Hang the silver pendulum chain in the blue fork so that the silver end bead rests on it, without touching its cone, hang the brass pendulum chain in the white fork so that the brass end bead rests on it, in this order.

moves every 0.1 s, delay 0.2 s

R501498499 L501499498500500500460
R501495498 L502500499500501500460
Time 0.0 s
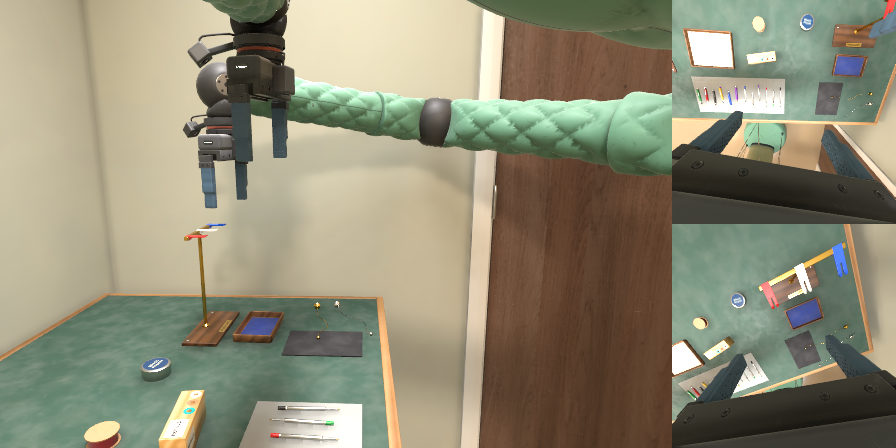C511 R445531458500600500526500596110e562490507 L473508405500600500526500596110e484469279

R501489498 L503501501500503500460
R501478498 L506506507500507501460
R501467499 L511513513501510501460
R501456499 L517522520501513501460
R501450499 L521528526501515501473
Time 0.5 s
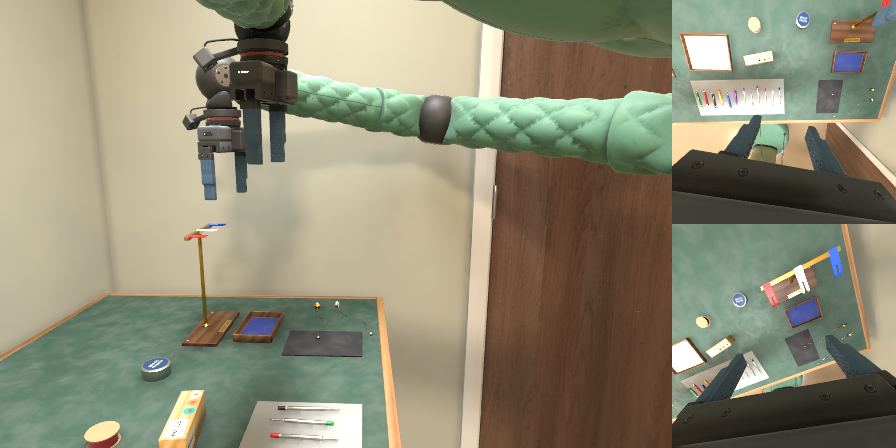C511 R445526458500600500526500596110e562488507 L474510407499600500533500594052e484470281

R501446498 L523534531501516501500
R501445498 L525538532501516501500
R501446498e489473484 L525539533501516501500
R501446498e493463483 L526539533501516501500
R501445498e495461482 L525539532501515501500
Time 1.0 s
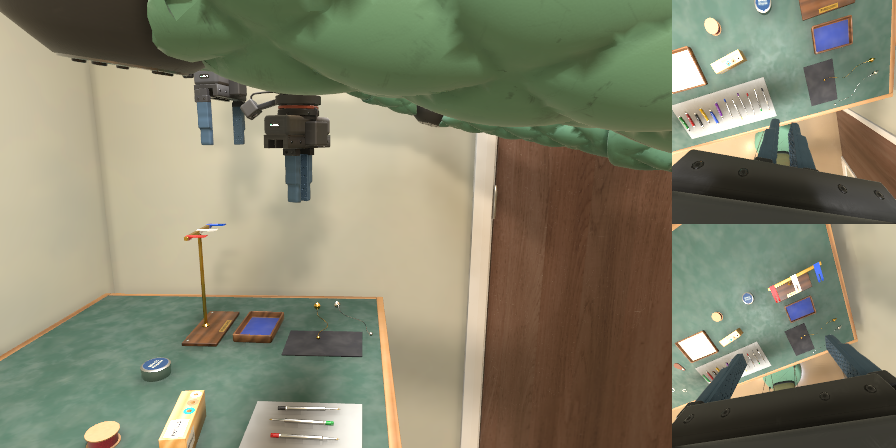C511 R445500458500600500526500596110e560478504 L485528422498600501557500582015e482478293

R501444498e495459479 L525541531501516502500
R501445497e495462478 L524541531502516501500
R501445498e495461476 L524542531502516501500
R501446498e492467475 L523543531502516501500
R501447498e491473474 L523542529502516501500
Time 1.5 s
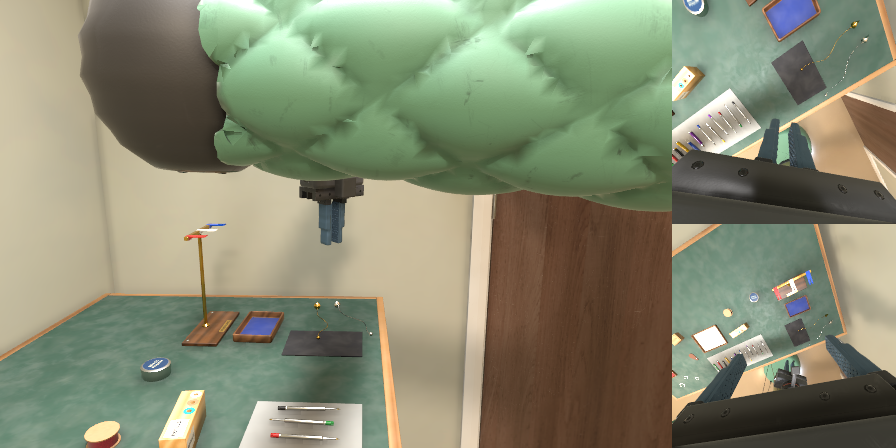C511 R445473458500600500526500596110e561456497 L497549439497600504578500563015e482490310

R501452498e492472473 L523544529502516501500
R501458498e492476474 L522544528502516501500
R502470498e490487480 L521545527502516501500
R501483498 L520546525501515500500
R500493498 L518547523501516500500
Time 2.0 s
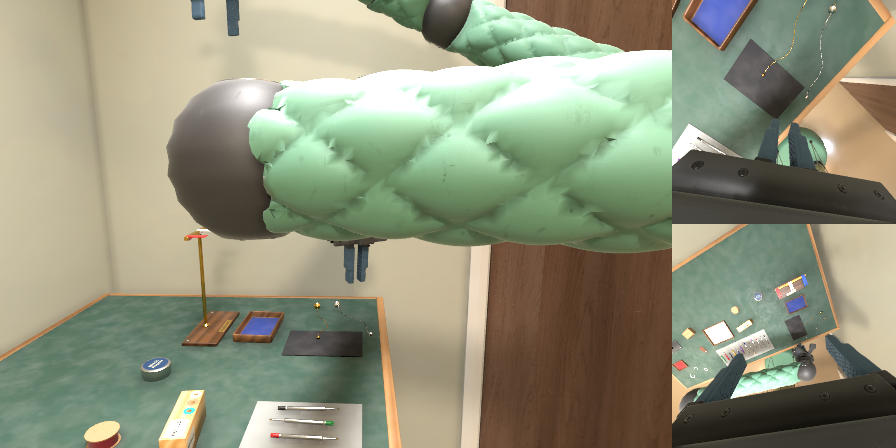C511 R445449458500600500526500596110e562438487 L508573455497600507593500538015e486503327

L515546520502516500500
R501498498 L511540513502515501500
R502498497 L508532507502513501500
L505521503502511500500
L502510500501507500500
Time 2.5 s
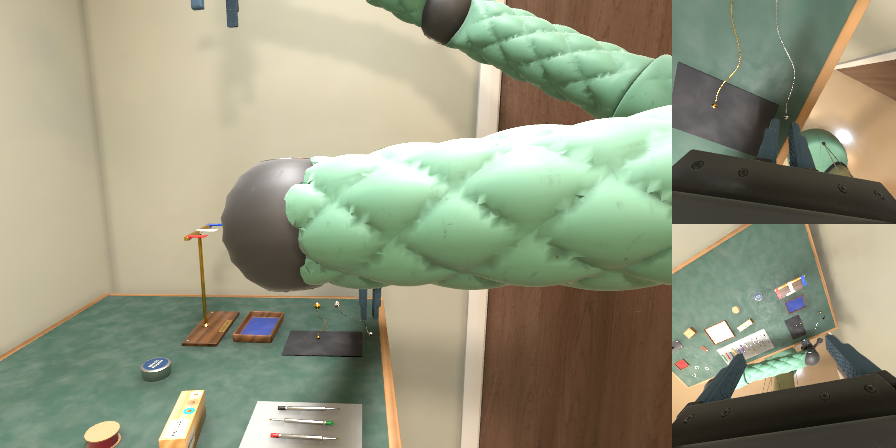C511 R445446459500600500526500596110e561436484 L516597466499600509599500510015e491517338

R501498498 L500503499501504500500
hold
hold
L501498499
hold
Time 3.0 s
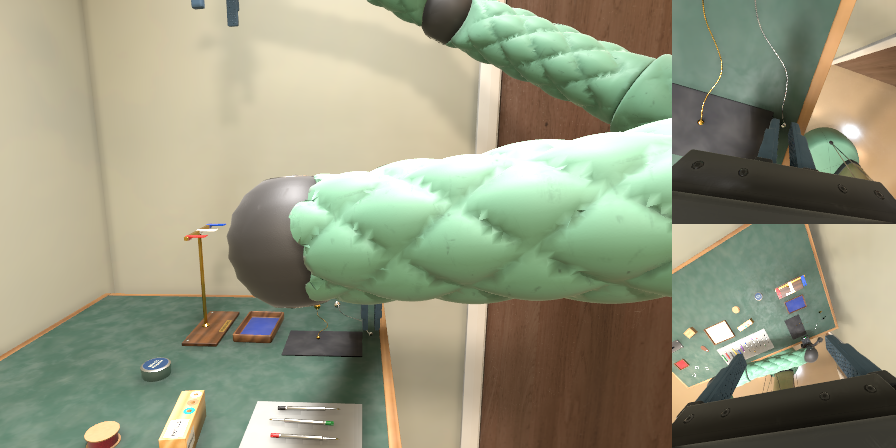C511 R445446458500600500526500596110e561436484 L517602466500599511600500501015e492521339

L501498499
hold
R502497497 L501497498
R503497496 L501496498
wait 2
R501498498
hold
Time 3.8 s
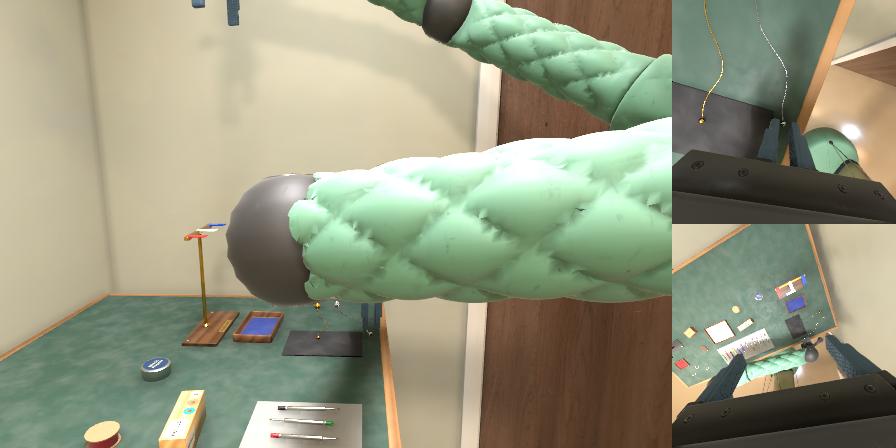C511 R446446458500600500526500596110e561436484 L517601466500599511600500501015e492521339

L501500499
L502502499
L502503500
L502504500
L501504500
L501504499
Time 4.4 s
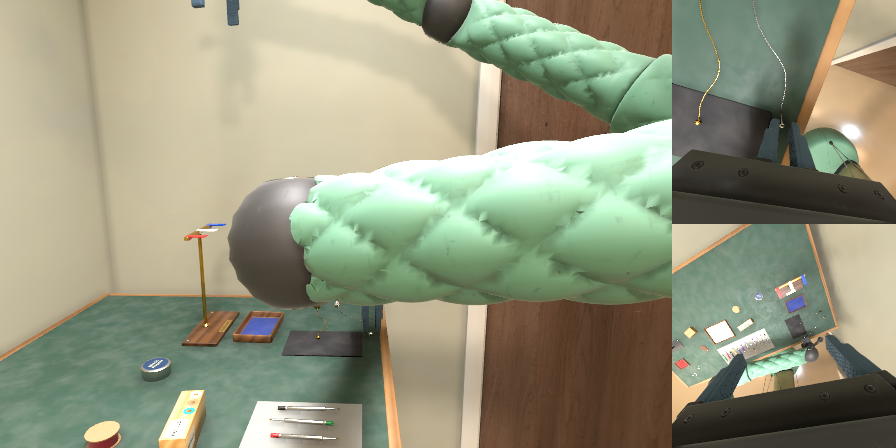C511 R445446458500600500526500596110e561436484 L517602466500599511600500501015e492522339

L501504499
L501505499
L501505499
L501503499
L501498499
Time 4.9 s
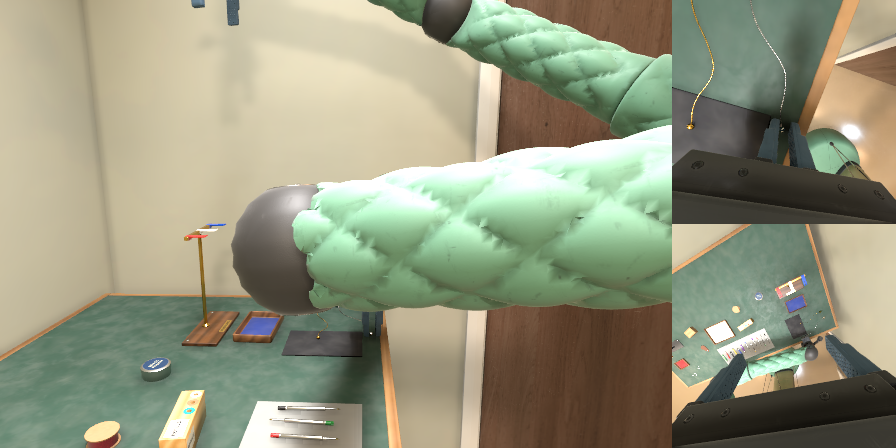C511 R445446458500600500526500596110e561436484 L517605467500599511600500501015e493523340

hold
hold
hold
hold
hold
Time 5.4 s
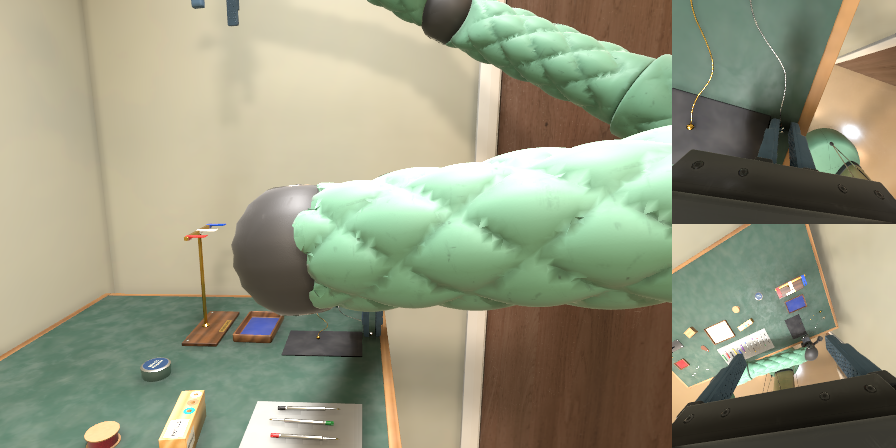C511 R445446458500600500526500596110e561436484 L517605467500599510600500501015e493523340

R502498498 L501498498500500501486
hold
hold
hold
hold
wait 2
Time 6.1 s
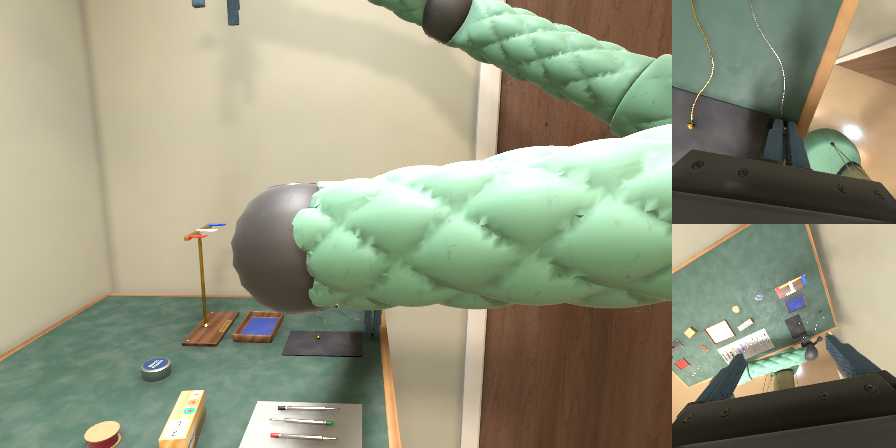C511 R446446458500600500526500596110e561436484 L517605466499599510600500501006e493523340

hold
L500493501
L498487504500500499500
L495477511501499499500
L491469518501498500500
L488462526502496500500
L486459532503495500500
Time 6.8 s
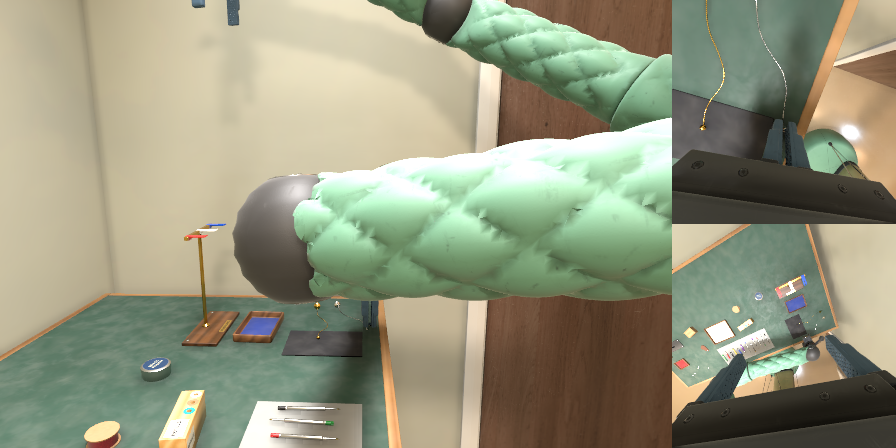C511 R445446458500600500526500596110e561436484 L516599470500599511600499502006e493521341

L484459534505492501500
L484458535506490501500
L483458534507489502500
L483457534508488502500
L484458533508488502500
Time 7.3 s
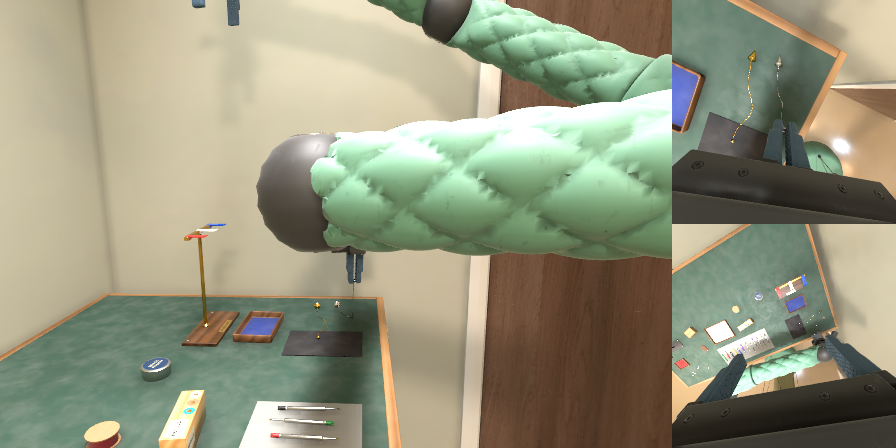C511 R446446458500600500526500596110e561436484 L508579487498598518599499515006e497512351

L485458533507488502500
L487458529507488503500
L488460524507488503500
L487459519508487503500
L484463513507487503500
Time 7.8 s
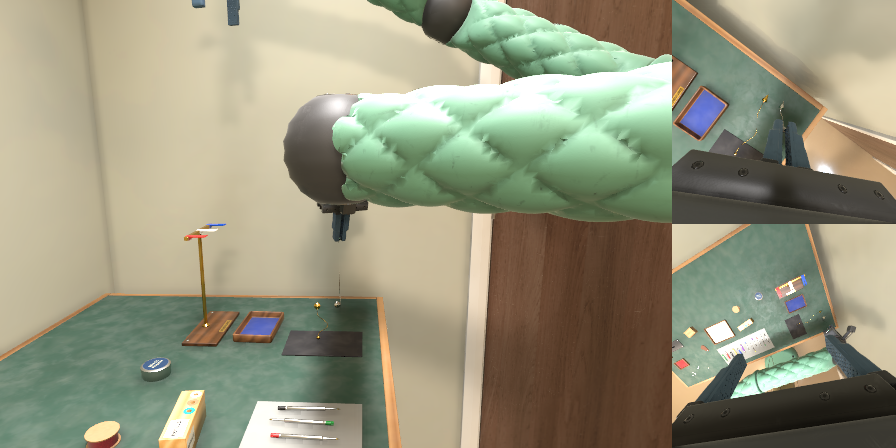C511 R446446458500600500526500596110e561436484 L499558504489595528593500536006e502502361

L480469507507488504500
L476479501506488504500
L470488493505488504500
L466495486504488503500
L459498481504488503500
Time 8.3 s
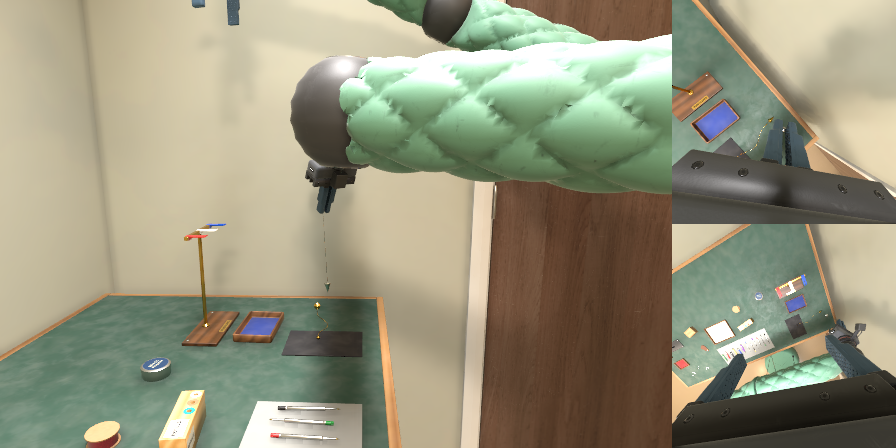C511 R446446458500600500526500596110e561436484 L489544509477591535583499556006e504493363

L454498479503488502500
L449498478501488501500e497511496
L448498479500487501500
L452500481500487500500
L456499483500488501500
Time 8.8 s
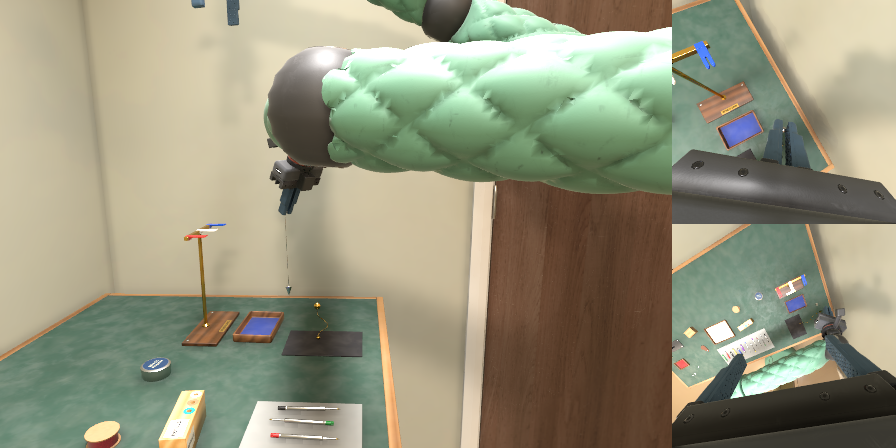C511 R445446458500600500526500596110e561436484 L465543500467588533569499572006e499492356

L460500484500488501500
L467501487500489501500
L474501490500490500500
L480501492500492500500
L487500495500495500500
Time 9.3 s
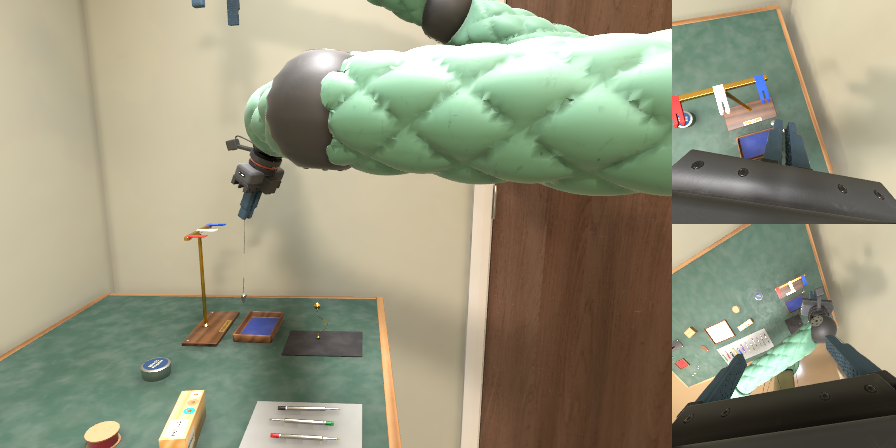C511 R446446458500600500526500596110e562436485 L444545493460588525552500585006e499493355

L492499496500497500500
hold
hold
hold
hold
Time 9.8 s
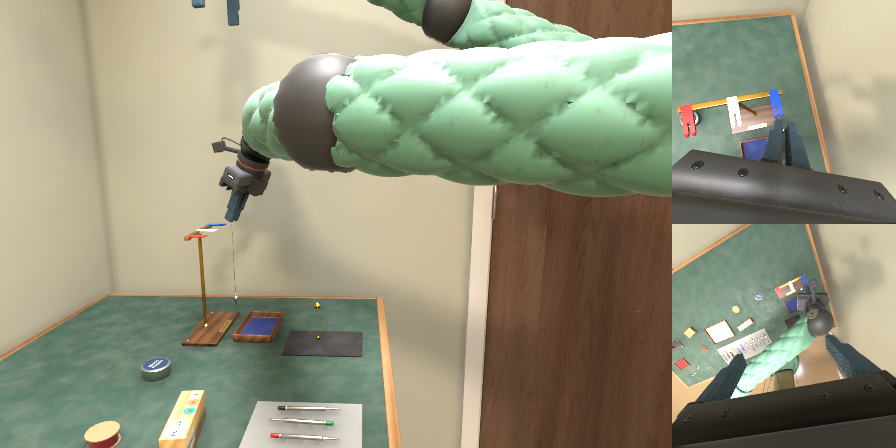C511 R446446458500600500526500596110e562436485 L438545491459588522546500589006e501493358

hold
hold
hold
hold
hold
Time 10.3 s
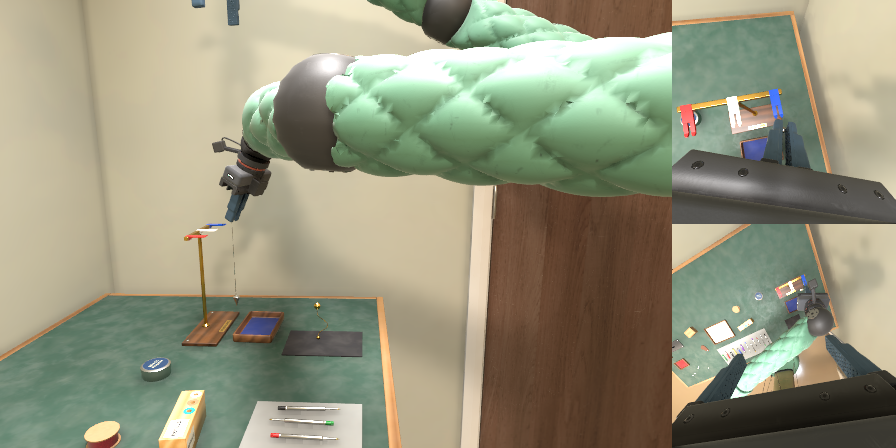C511 R446446458500600500526500596110e561436485 L438545491459588522546500589006e501493358

hold
hold
hold
L499498498
L497499498500499501500
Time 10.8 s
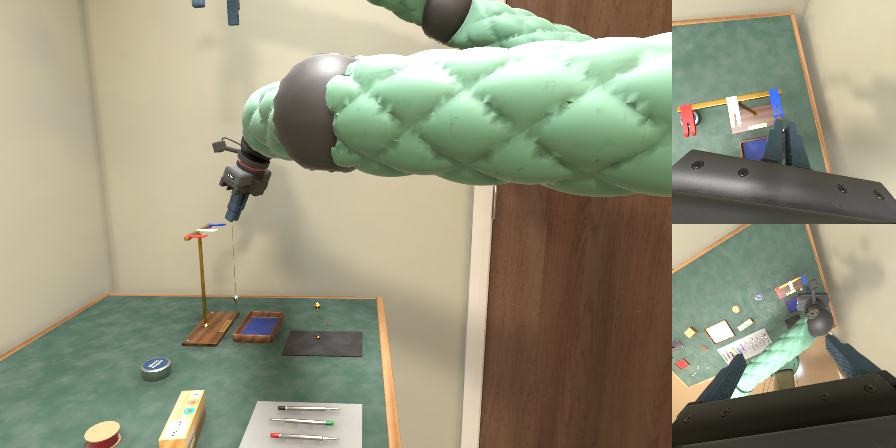C511 R446446458500600500526500596110e562436485 L438545491459588522546500589006e501493358

L495499498
L494499498
L493498498
L493498498
L494498498
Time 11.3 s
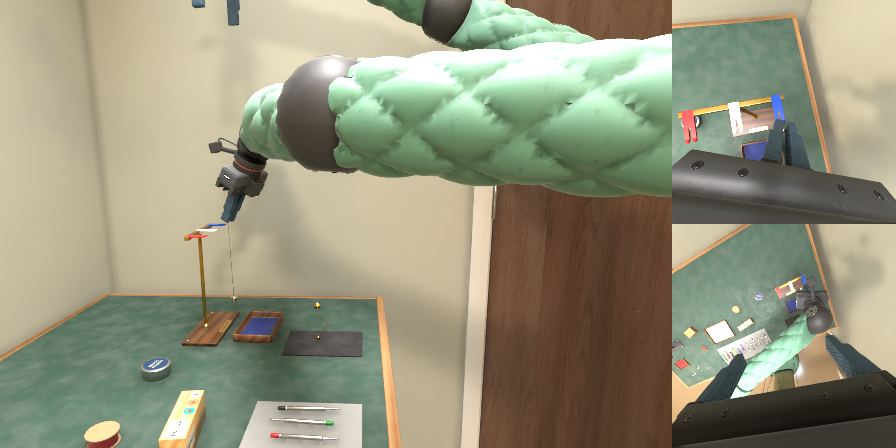C511 R446446458500600500526500596110e561436485 L435546491458588521545500589006e501494359

L494498498
L495498499
L496499499
L498500499
hold
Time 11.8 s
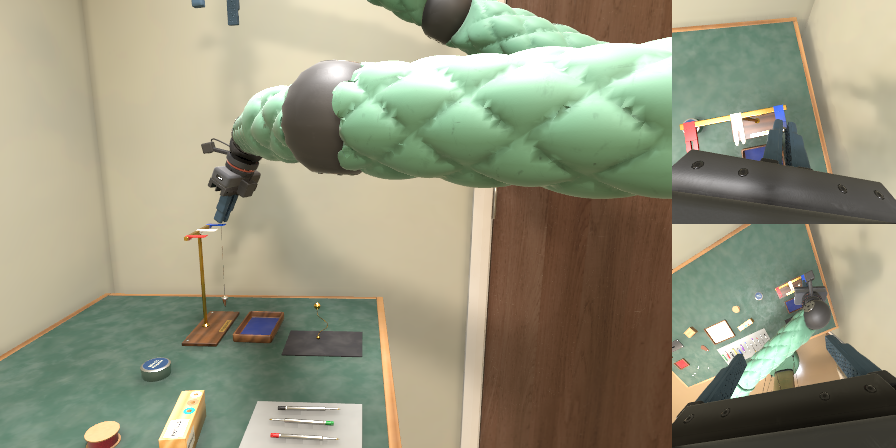C511 R446446458500600500526500596110e561436485 L431546491458588521545500589006e502494360

hold
hold
hold
hold
L502498497
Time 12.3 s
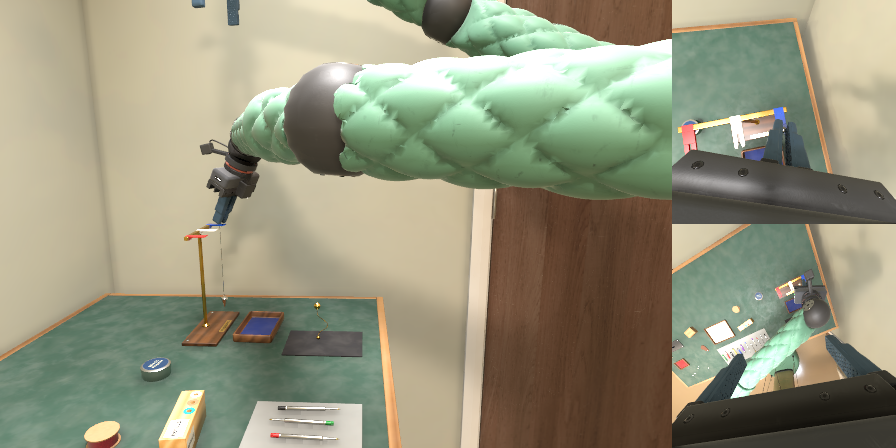C511 R446446458500600500526500596110e562436485 L431547492458588521545500589006e503495361

hold
hold
hold
hold
hold
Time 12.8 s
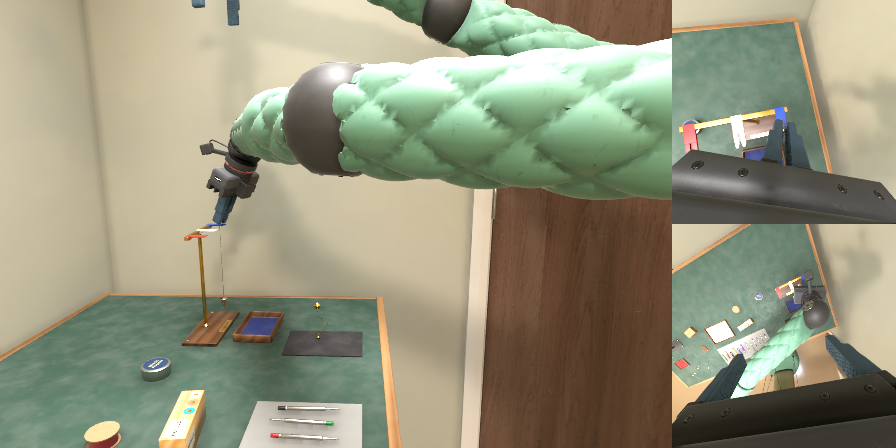C511 R446446458500600500526500596110e562436485 L431547491458588521545500589006e502495361

hold
hold
hold
hold
L501497498500500500518
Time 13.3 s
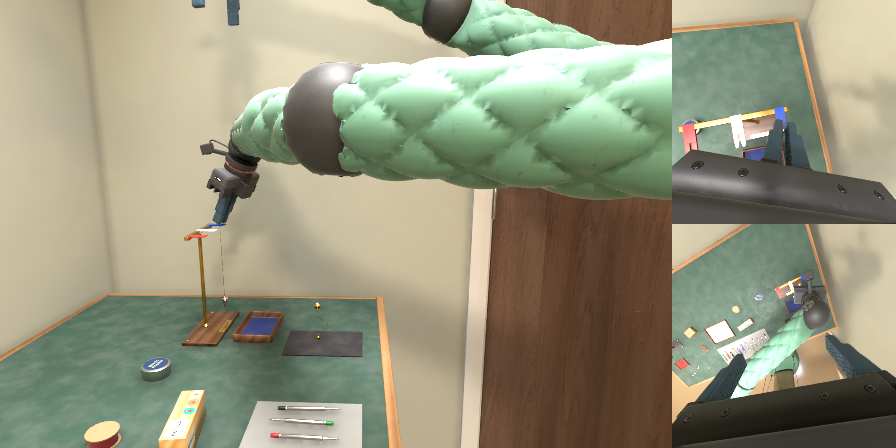C511 R446446458500600500526500596110e562436485 L431547491458588521545500589006e502495361

hold
hold
hold
hold
hold
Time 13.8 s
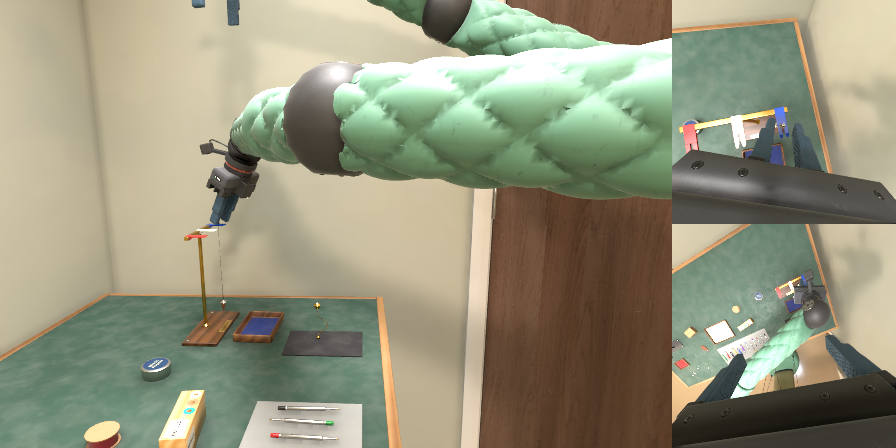C511 R446446458500600500526500596110e562436485 L431546491458588521545500589024e503495361

hold
hold
hold
hold
hold
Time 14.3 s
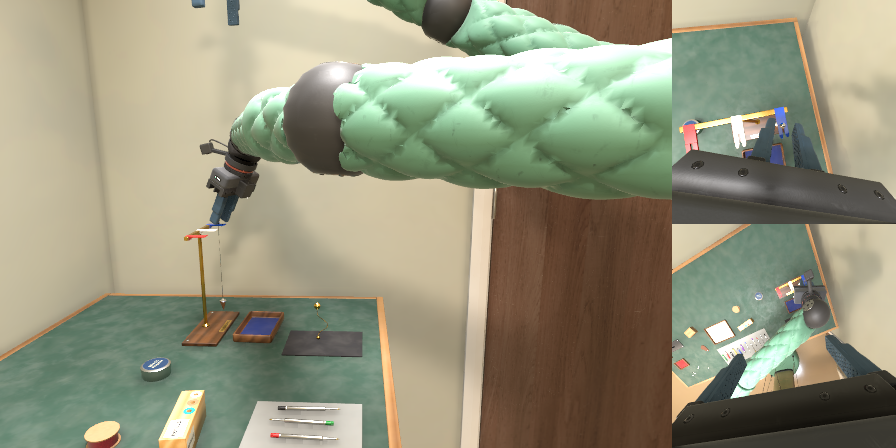C511 R446446458500600500526500596110e561436485 L431546491458588521545500589024e503495361

hold
L502496498
L503492498
L509484497500502499500
L518481495500504498500
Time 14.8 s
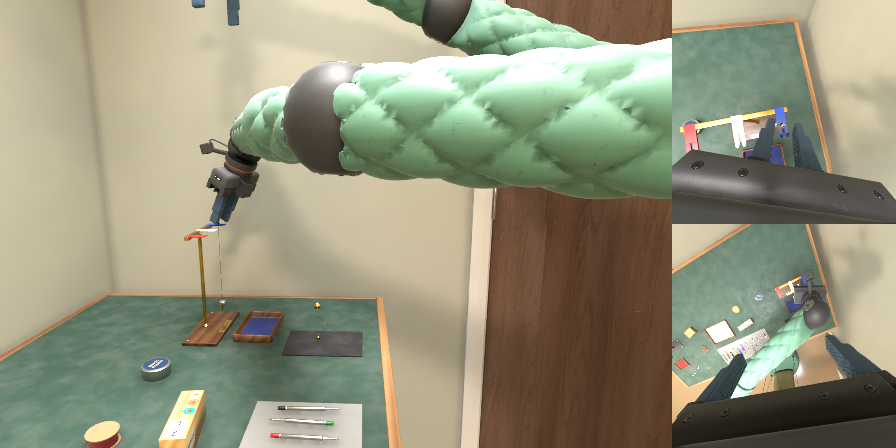C511 R446446458500600500526500596110e561436485 L431546491458588521545500589024e503495361

L532488491499507497500
L544501486498510496500
L550514482497512495500
L549524480496513495500
L547532479496514494500
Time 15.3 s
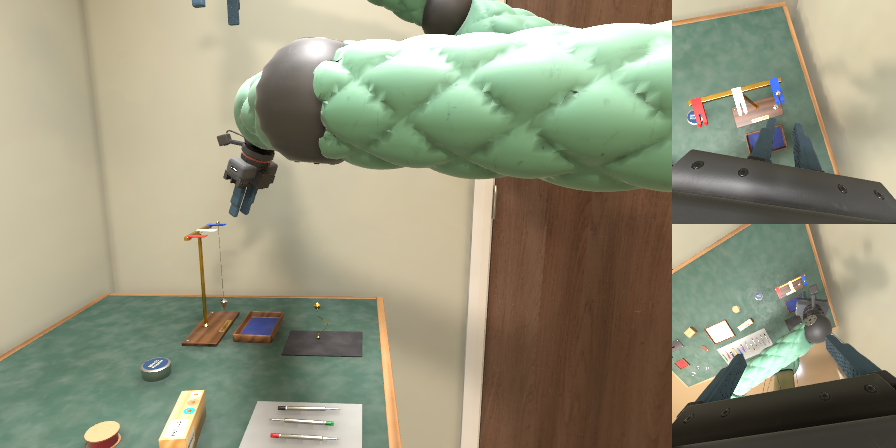C511 R446446458500600500526500596110e561436484 L446542487464590524555500583024e497491352

L544535478495514494500e491530483
L541539477495514494500e492530485
L538540477495513495500e495530487
Re490507493 L536544476495514495500
L534543477495514495500e497529489
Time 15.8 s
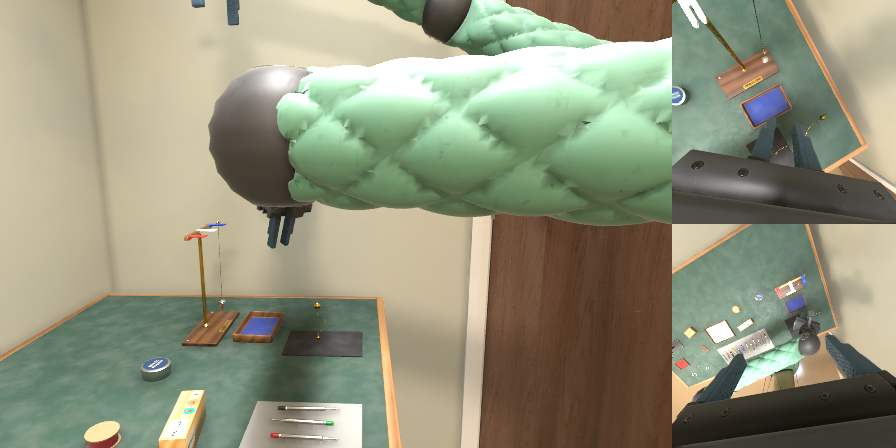C511 R446446458500600500526500596110e562436485 L468560477478595524574500568024e490499338

L531549476494514496500e499531494
L526543479494513496500e501527497
L524549480494514496500
L519546483494514497500
L512538488494513498500
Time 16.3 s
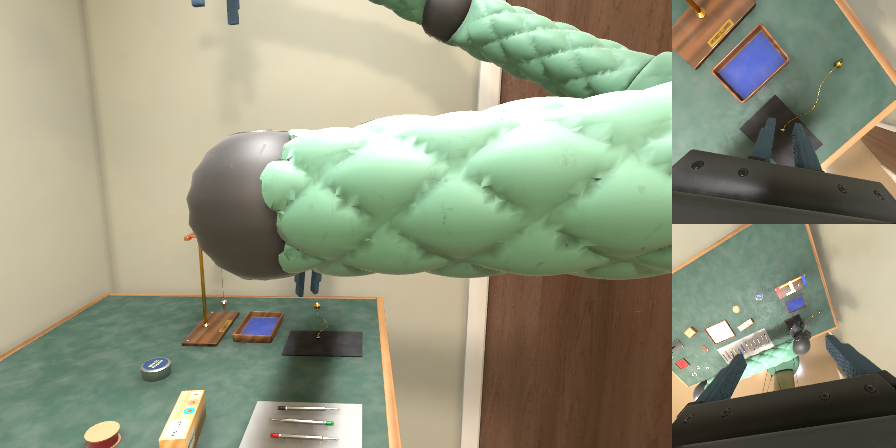C511 R446446458500600500526500596110e562435485 L484584466491598518588500548024e488512330

L507528492495511498500
L504517496497508498500
L502507498498505499500
hold
L501499498
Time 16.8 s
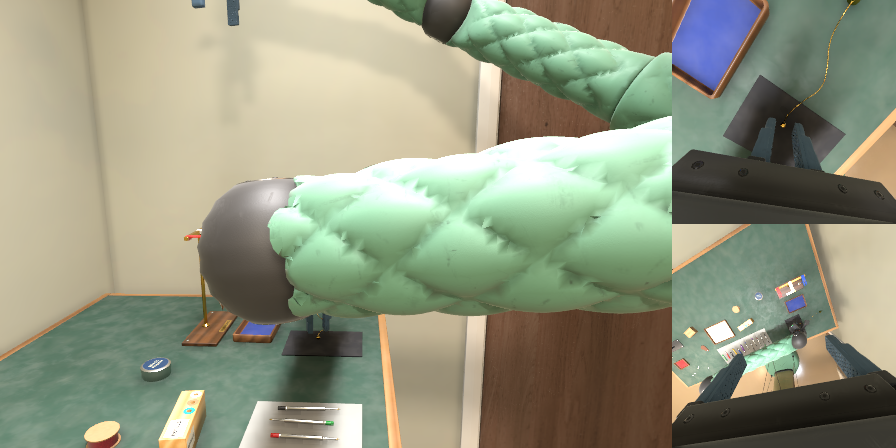C511 R445446458500600500526500596110e562436485 L488600461497599511595499530024e489521330

hold
hold
hold
hold
L500498500
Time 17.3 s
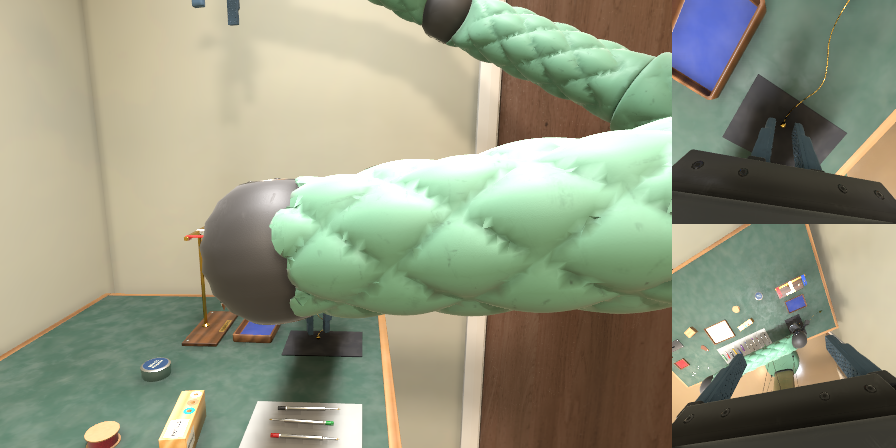C511 R446446458500600500526500596110e562436485 L488601461497599510596500529024e489521331

L500499500
hold
hold
hold
hold
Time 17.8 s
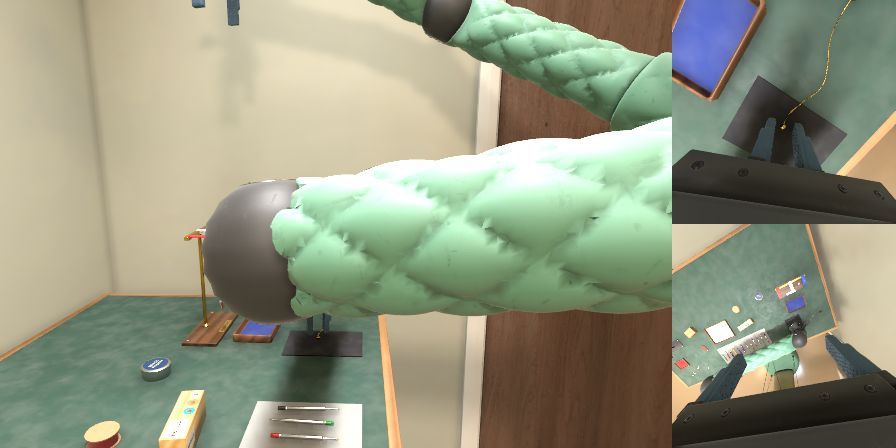C511 R446446458500600500526500596110e562436485 L488601462497599510596499529024e489521331

hold
hold
hold
hold
hold
